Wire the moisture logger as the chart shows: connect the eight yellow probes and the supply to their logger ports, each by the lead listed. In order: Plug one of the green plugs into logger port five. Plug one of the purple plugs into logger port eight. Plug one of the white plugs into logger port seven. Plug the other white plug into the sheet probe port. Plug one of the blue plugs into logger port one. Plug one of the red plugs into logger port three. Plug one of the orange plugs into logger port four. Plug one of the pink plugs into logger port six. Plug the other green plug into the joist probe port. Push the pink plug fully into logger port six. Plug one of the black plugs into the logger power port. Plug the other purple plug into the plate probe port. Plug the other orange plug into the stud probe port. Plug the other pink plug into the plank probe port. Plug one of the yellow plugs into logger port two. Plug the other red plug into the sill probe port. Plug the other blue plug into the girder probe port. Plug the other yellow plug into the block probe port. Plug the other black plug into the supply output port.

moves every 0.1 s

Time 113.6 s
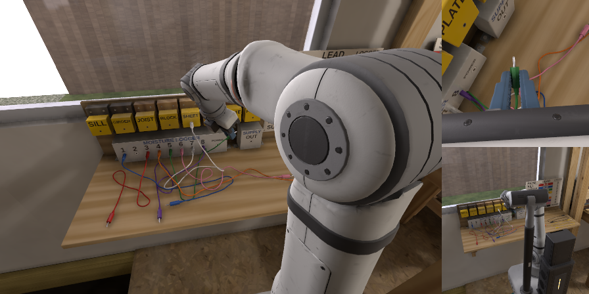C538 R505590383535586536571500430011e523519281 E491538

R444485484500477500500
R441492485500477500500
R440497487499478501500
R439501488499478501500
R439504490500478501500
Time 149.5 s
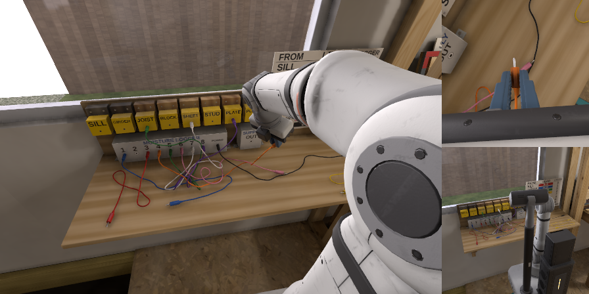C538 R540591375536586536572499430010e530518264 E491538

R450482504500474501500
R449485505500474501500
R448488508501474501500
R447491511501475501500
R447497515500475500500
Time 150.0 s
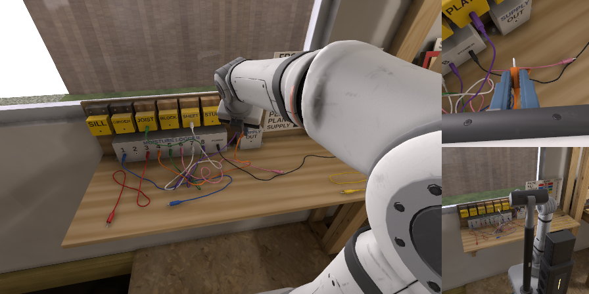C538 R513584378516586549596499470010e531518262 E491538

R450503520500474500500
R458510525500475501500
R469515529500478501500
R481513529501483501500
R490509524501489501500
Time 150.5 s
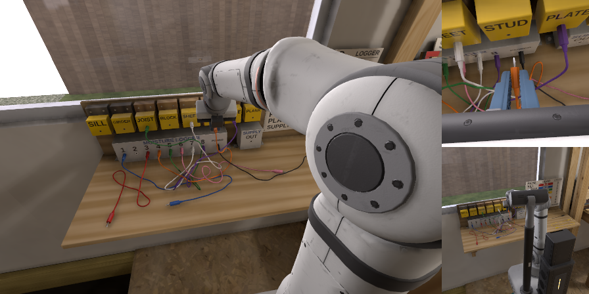C538 R494588391495586551599499511010e527518275 E491538

R497504514
R499502505500499500500
hold
hold
R500500504
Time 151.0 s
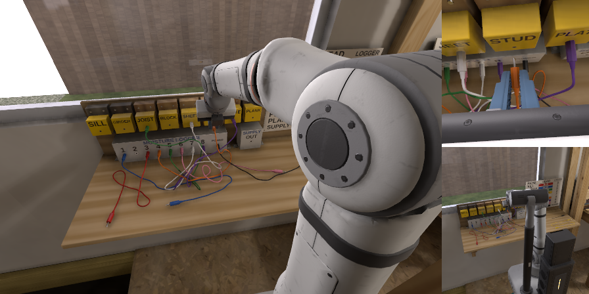C538 R493589395492586551599500516010e526518279 E491538

R500500509
R500500509
R500500507
R500499505
R499500506
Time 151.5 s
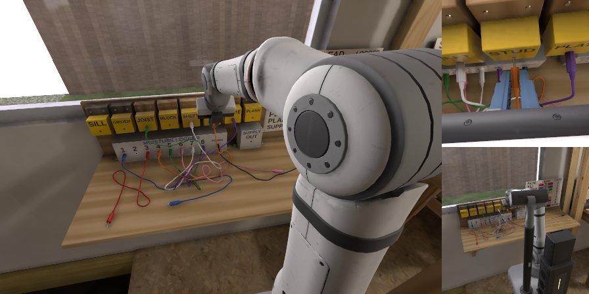C538 R493589399492586551599500516010e525519282 E491538

R499500508
R499501510
R498501512
R498501511
R499501511
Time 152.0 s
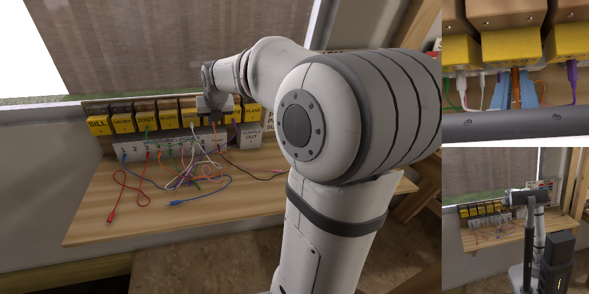C538 R492589402492587549599500516010e523519287 E491538

R499501508
hold
hold
hold
R500500502
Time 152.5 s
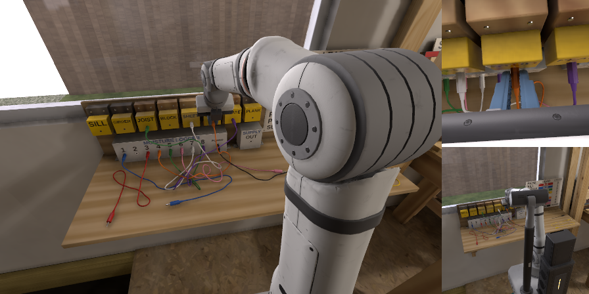C538 R492589402492587549599500516010e523520287 E491538

R501499499
R501499498
hold
hold
R501499498500500500510
R501499498500500500509
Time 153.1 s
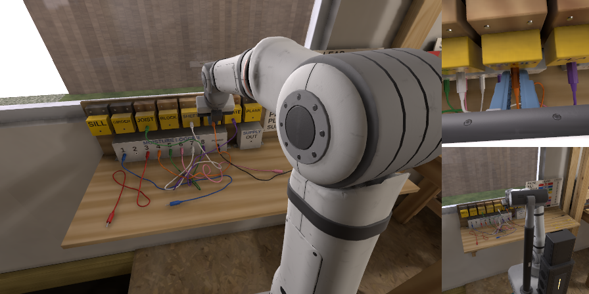C538 R492589402492586551599500516010e524519285 E491538

hold
hold
hold
hold
R500496496500501500500
R502488490500503500500
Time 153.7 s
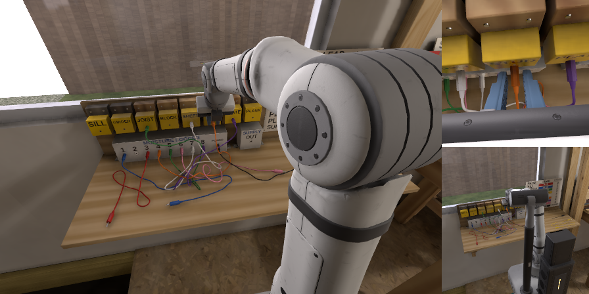C538 R492589401492586551599500515019e524519284 E491538

R507482482500509500500
R514481476499518501500
R522485474499524501500
R529491476500526501500
R534497479500527501500
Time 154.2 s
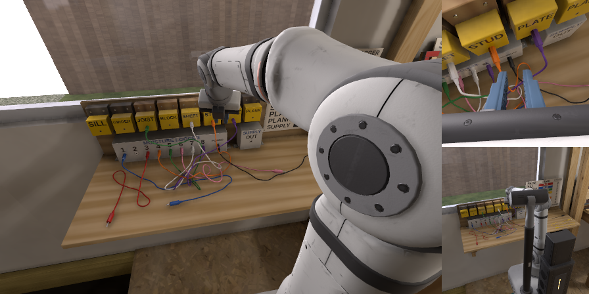C538 R501581389508586551598501483019e528518273 E491538

R536502482500527501500
R537506484500527501500
R537510485500527501500
R536514487500527501500
R535517488500527501500
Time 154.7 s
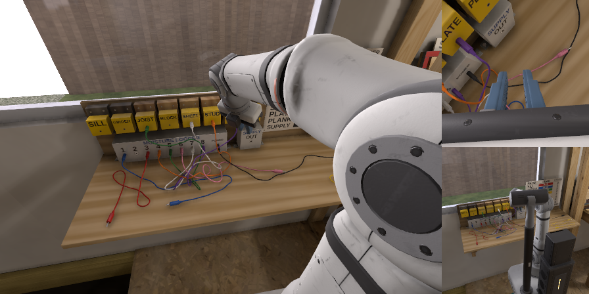C538 R521585380529586542578504438019e529518268 E491538

R534520490500527501500
R532523491500527501500
R528526492501527500500
R525529492501527500500
R521532494501527501500
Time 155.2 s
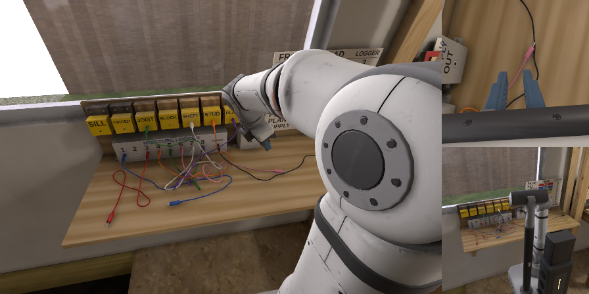C538 R537597376545586525538507408019e528518274 E491538

R517534496501527501500
R513532496501524500500
R510527497501519500500
R506518498501513500500
R502508500500506500500
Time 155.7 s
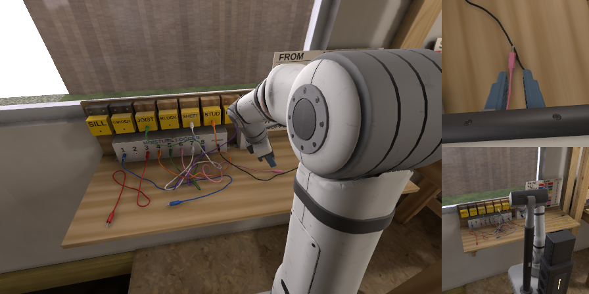C538 R543613374550586508500509400019e526520287 E491538

hold
R500500500
hold
R503504503498502500497
R509512508496506500500
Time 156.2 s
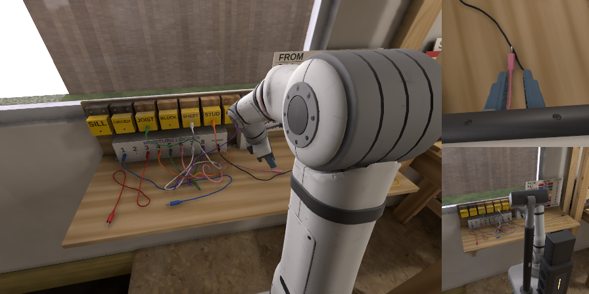C538 R544614375551586504497507400019e526520290 E491538

R513519510494508500500
R515522506494507500500
R513520502496505500500
R510517500
R506511500
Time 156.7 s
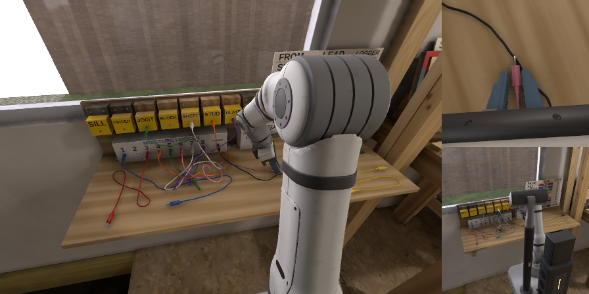C538 R551625377550586493487500401016e527524302 E491538

hold
hold
hold
R500500499500500500483
hold
hold
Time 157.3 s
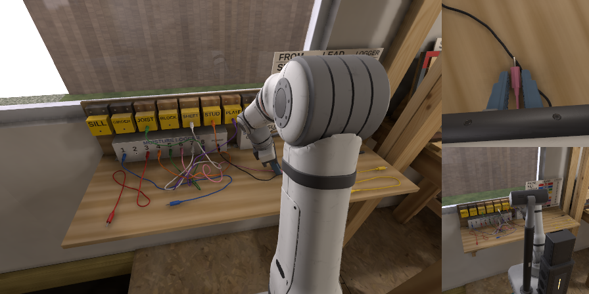C538 R551625377550586493488500401012e527524303 E491538

hold
hold
hold
R499495501500499500500
R498485501500496500500
R496478502500489500500
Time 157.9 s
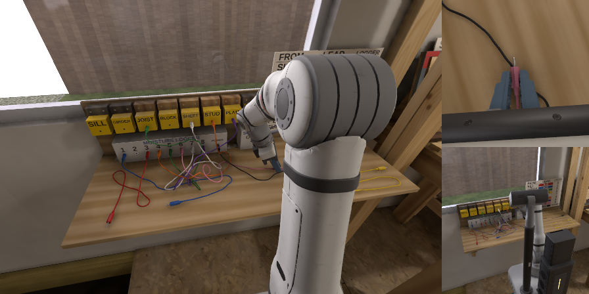C538 R550621377550586496492500400011e527523301 E491538

R495477503501480500500
R494478505500474500500
R493478506500472500500
R491478508500472500500
R490479508500472500500
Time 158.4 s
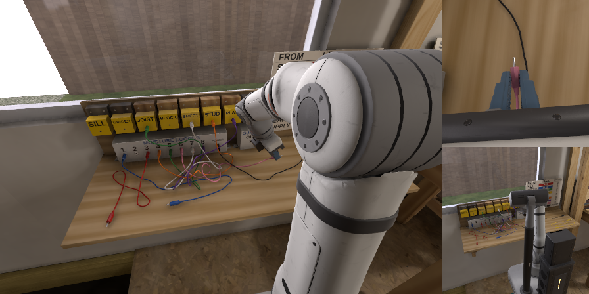C538 R546609380547586519539499408011e527519287 E491538

R489479508500471500500
R489480509501471501500
R489480510501472501500
R488481510500472500500
R487481511500471499500
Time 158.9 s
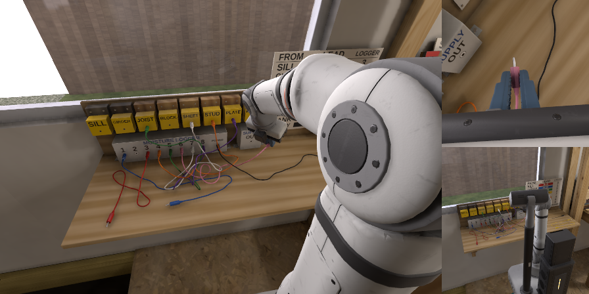C538 R540599385530586540580499440011e529518275 E491538

R487481512500471500500
R487482514501472500500
R487484515501472500500
R487487516500471500500
R488489519500471500500
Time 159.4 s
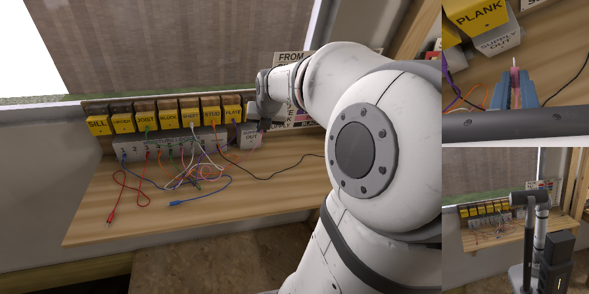C538 R533591393506586550599500489011e529518273 E491538

R490493520500474500500
R493496520501479500500
R495499516501486500500
hold
hold
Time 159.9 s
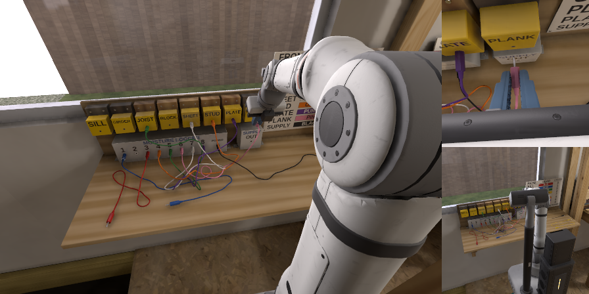C538 R530589400492586550599500515011e530518280 E491538

hold
hold
R500500505
R499499509
R499500509
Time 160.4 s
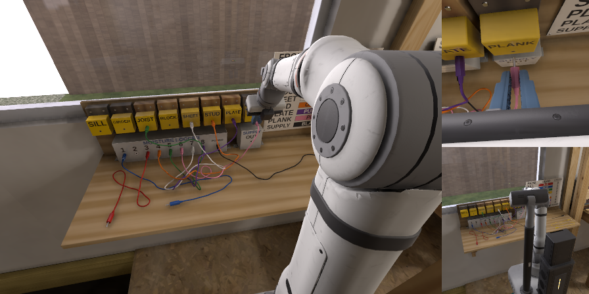C538 R530589403493586550599500515011e530519282 E491538

R499500507
R499499506
R499500506
R499500507
R499501510
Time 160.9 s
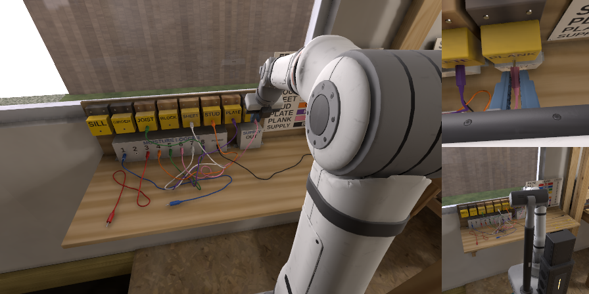C538 R530589406492586550599500515011e530519286 E491538

R498501512
R498501511
hold
R499501507
hold
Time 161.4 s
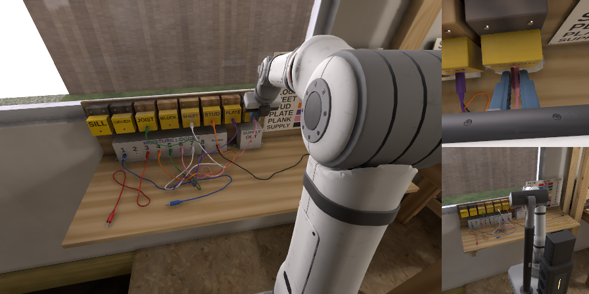C538 R529590409493587549599500515011e530520289 E491538

hold
R500499502
R501499499
R501499498
hold
hold
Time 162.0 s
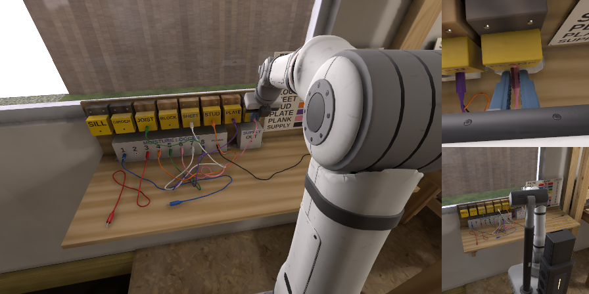C538 R529590408492586550599500515011e530520287 E491538

R501499498499500500510
R501499498499500500509
hold
hold
R500495496
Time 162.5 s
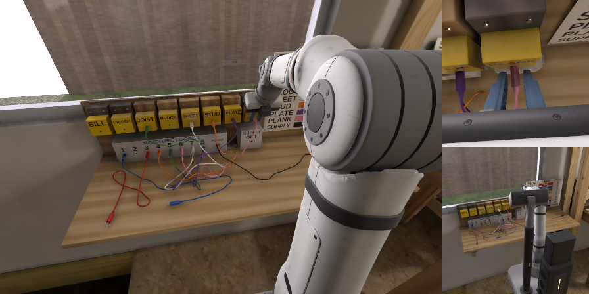C538 R530589407492586550599500515020e530520287 E491538

R502487489500501500500
R509481480500506500500
R521479473500512500500
R536482470500517500500
R551489472500520499500
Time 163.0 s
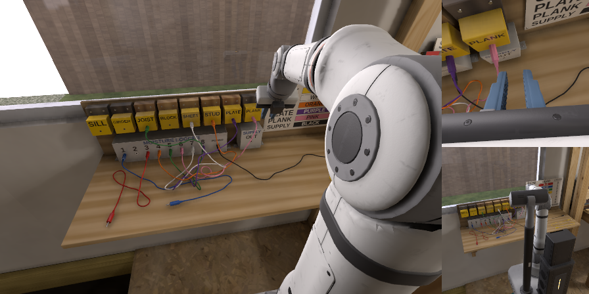C538 R541580395502586551600500496020e530518275 E491538

R560496477499522499500
R564501481499523500500
R566505483499523500500
R566508486499523500500
R566511488500523499500
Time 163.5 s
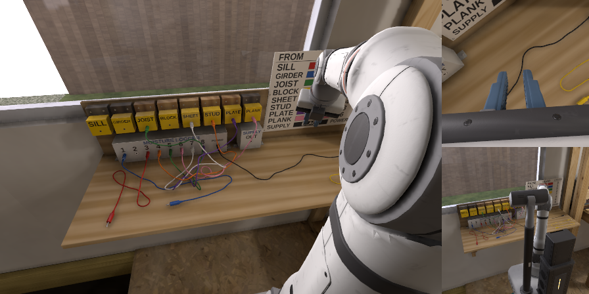C538 R575582385522587545590500456020e531518272 E491538

R566513489500523499500
R566515490500523499500
R565518492500523500500
R564520492499523500500
R564522493499523499500
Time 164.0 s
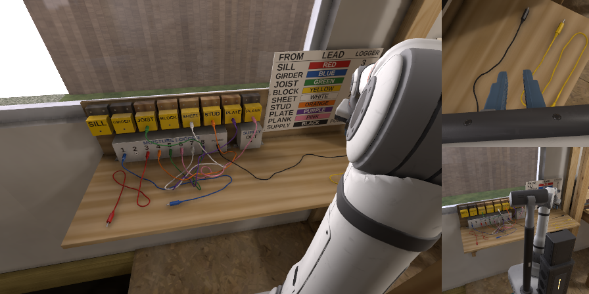C538 R609591380538587532564500424020e538519282 E491538

R562525494500523499500
R560529495500523499500
R554532496500522499500
R544534497500519499500
R532531498500515499500
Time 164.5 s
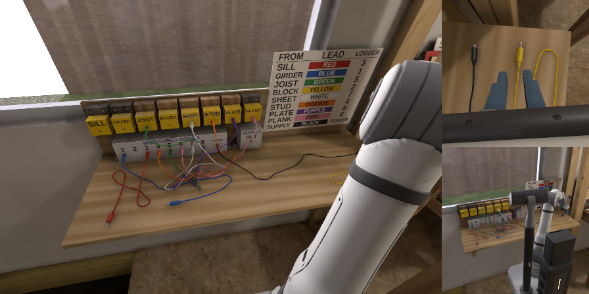C538 R636606377548586516531500405020e552525298 E491538

R521527500500511500500
R512519501500507500500
R505509500
R501502500500501499500
hold
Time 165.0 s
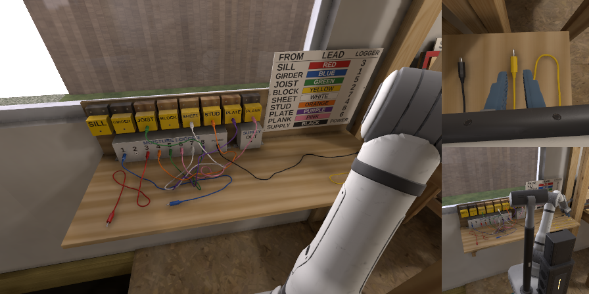C538 R641613377549586511523500403020e557528303 E491538

hold
hold
R504509501501503492500
R508519503503505484500
R509524505504505482500
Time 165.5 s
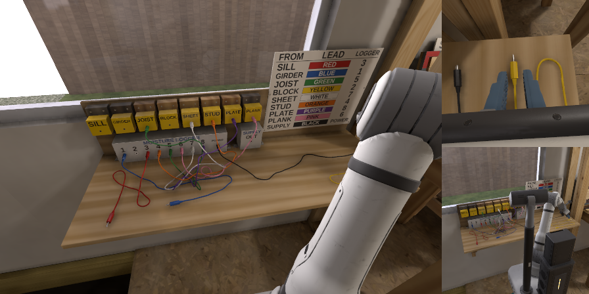C538 R643618378562578511518499402020e557529305 E491538

R508523504503504485500
R507520502502502491500
R506515502
R504507500
R501502500
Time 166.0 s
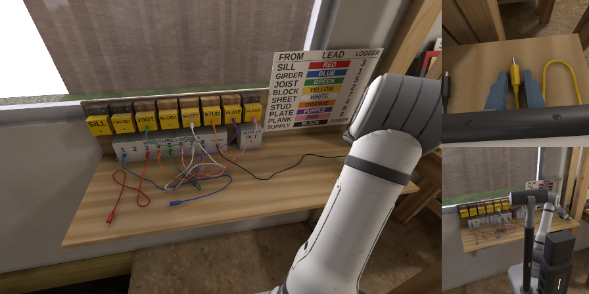C538 R646625379571570511516500401020e559532310 E491538

hold
hold
R500501500500500501480
hold
hold
R500501501500500500500
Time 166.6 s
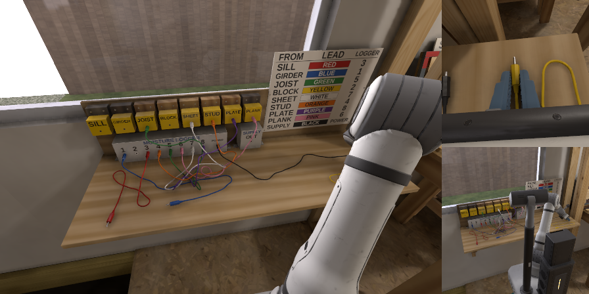C538 R646625379570570511515500401011e560532310 E491538

hold
hold
R499495499500500501500
R495486497500499503500
R489476489499497505500
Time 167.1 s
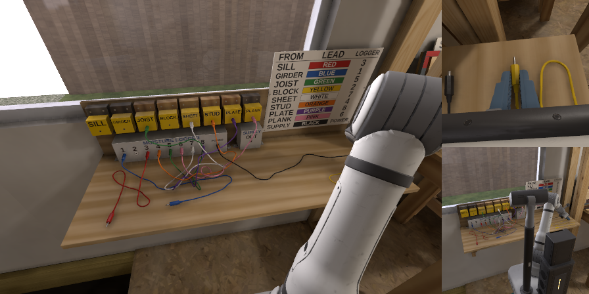C538 R644622378568572511516500401011e558531308 E491538

R481473477498493508500
R469474470497491511500
R456476469497489512500
R446479472496488513500
R441482474495488514500
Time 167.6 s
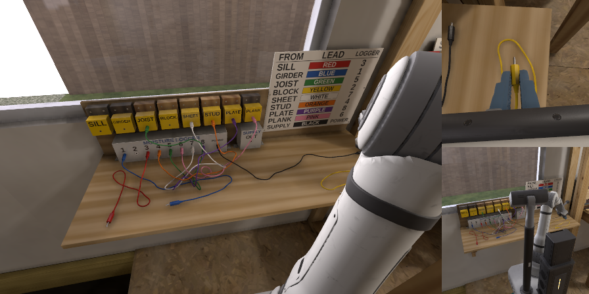C538 R623609363550585518534500406011e545521288 E491538

R438485478495488513500
R436487481495488512500
R436488482495488510500
R436489484495488508500
R435490485496488506500
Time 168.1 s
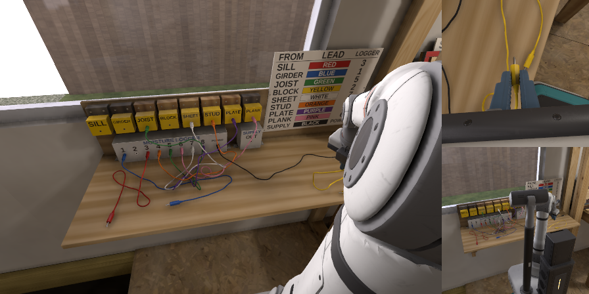C538 R589602354531593519554500416011e530518268 E491538

R435491487497488505500
R435492488498488503500
R435493489499488502500
R435493490499488501500
R435494491499488501500
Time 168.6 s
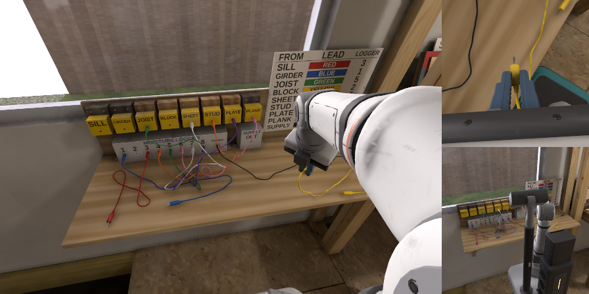C538 R555598348524594523571499429011e525520248 E491538

R434495493499488501500
R434496493499488501500
R434497495499488501500
R434498496500488501500
R434499497500488501500
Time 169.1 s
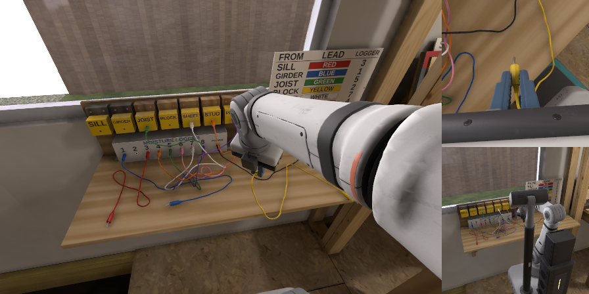C538 R521596346519594527584499446011e536521243 E491538

R433500498499488501500
R433501499499488501500
R433502501500488501500
R434503502500488501500
R434504504501488501500
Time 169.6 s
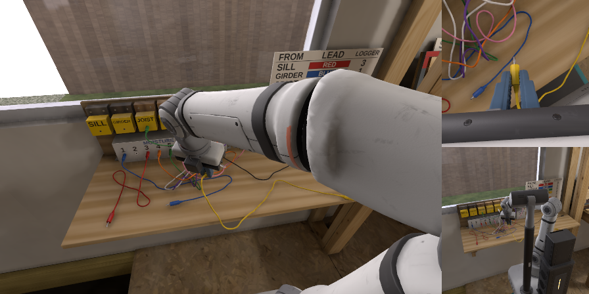C538 R486597346512595530594499466011e537518258 E491538

R434506507503488500500
R434507509505488499500
R434509512507488499500
R436511515509488499500
R438514519511488499500
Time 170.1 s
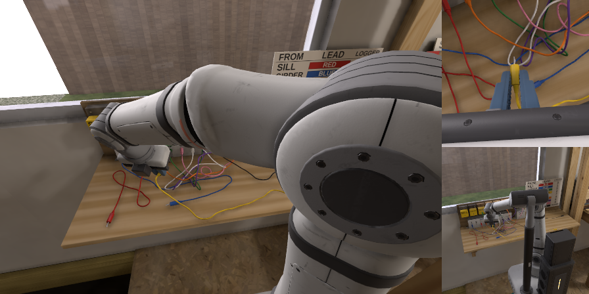C538 R452601353507590543599499487011e521518274 E491538

R439517524513488500500
R443521529515488500500
R448525534515488501500
R457528536514488501500
R469528537512489502500
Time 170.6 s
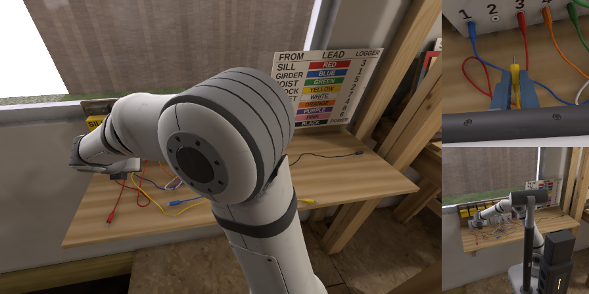C538 R426614369496577564600499508011e499524287 E491538

R480523534510491502500
R488515529508494502500
R493508520505497501500
R497503510
R499501503501499500500
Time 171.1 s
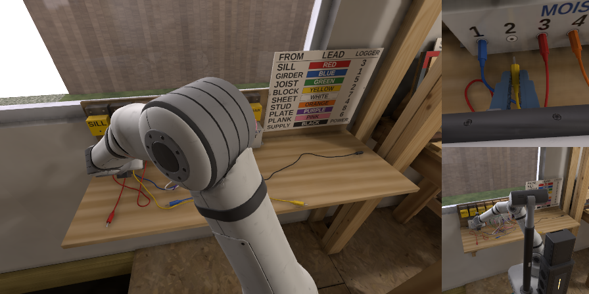C538 R421620380490571570599499515011e492529294 E491538

hold
hold
R499494506
R498490512
R498492511
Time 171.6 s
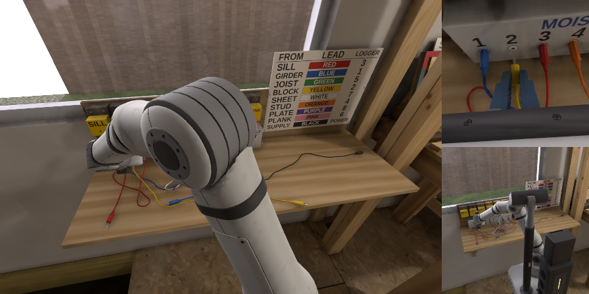C538 R421617383489570570599499516011e492529294 E491538

R498497508
R499499506
R499500506
R499500506
R499500506
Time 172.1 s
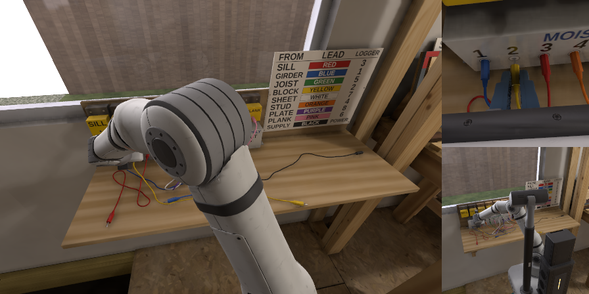C538 R420617387489570570599499516011e491530296 E491538

R499500508
R498501511
R498502513
R498501514
R498501512
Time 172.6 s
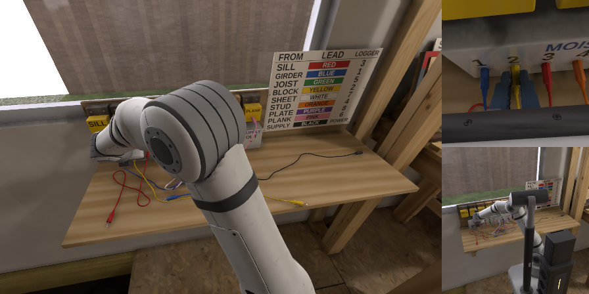C538 R420617390489571569599499516011e490531299 E491538

hold
R499501509502500501500
hold
hold
R499500503
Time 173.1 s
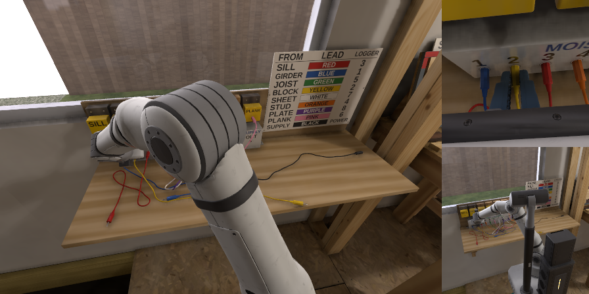C538 R420617390489571569599500516011e490531299 E491538

R500499499
R500499498
hold
hold
R500499498500500500510
R500499498500500500509
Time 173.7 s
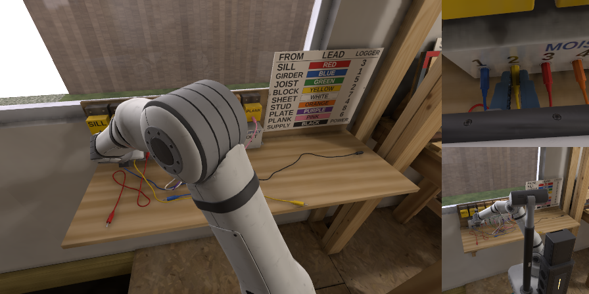C538 R420617389489570570599500516014e490531298 E491538

hold
hold
R502497495497500499500
R503492486492500499500
R503485475488500498500
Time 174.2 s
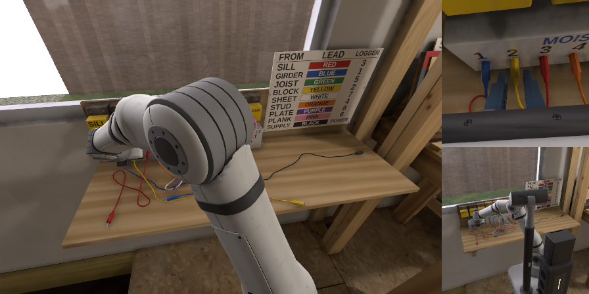C538 R421615385490575565599500516020e492530297 E491538

R502480466487500498500
R499478462489495498500
R497479462493486499500
R496483469496477499500
R495488478497469499500
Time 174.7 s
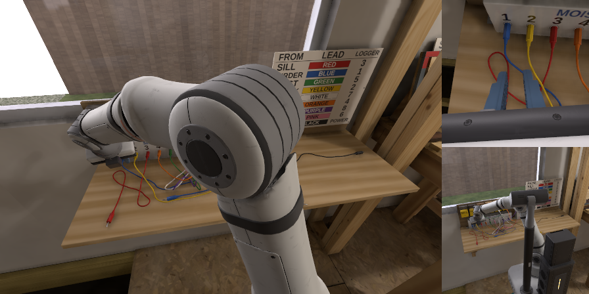C538 R419605367479584550592500539020e501524288 E491538

R495493484497465498500
R495494486498464498500
R495494484498463498500
R496495483498461498500
R496496482498459497500
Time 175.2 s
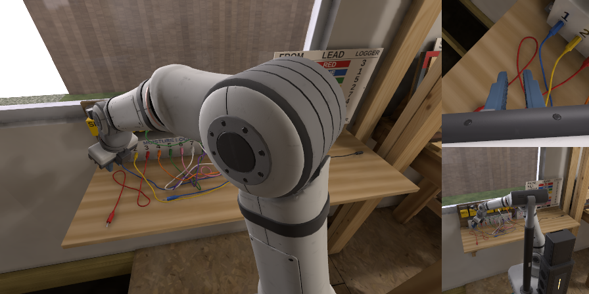C538 R417602359457587523546500589020e508522286 E491538

R497497480499458497500
R497498479499456497500
R498500479500455496500
R499504480500456496500
R500507481501456497500
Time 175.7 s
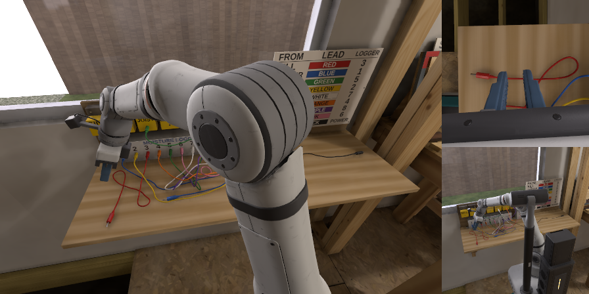C538 R416602348460591487469500595020e504524292 E491538

R501509483501456498500
R502511485500456499500
R502513487498456501500
R503515490497456502500
R504515492496456503500
